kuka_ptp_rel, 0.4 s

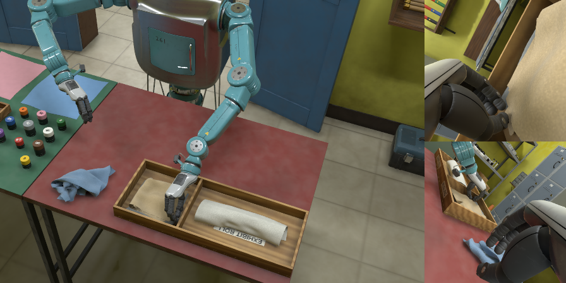R joints 90 55 -90 101 100 -21 -23, 586 -137 883, 25 34 -91, 52 74 42, 25, tips 15 27 124, 21 67 125, 4 67 125. L joints 93 28 -115 51 25 -20 69, 785 291 787, 41 21 -89, -90 25 -35, 6, tips 16 -39 121, 21 -58 124, 4 -62 124. Torso joints 210. Base. Camera 1621 640 2025, -68 -20 -70, -34 94 6

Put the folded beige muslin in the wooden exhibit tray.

R: PTP_REL {A1 -0.05, A2 -0.03, A3 0.05, A4 -0.08, A5 0.10, A6 -0.03, A7 -0.11}
R: GRIP(25.0)
L: PTP_REL {A1 -0.99, A2 -1.47, A3 -0.16, A4 -3.97, A5 0.24, A6 3.66, A7 -0.66}
L: GRIP(9.5)
L: SET_thumb({thumb_x -1.1, thumb_y 10.8, thumb_z 3.6})
L: SET_index({index_x 0.0, index_y -5.9, index_z 1.9})
L: SET_middle({middle_x 0.0, middle_y -2.1, middle_z 1.4})
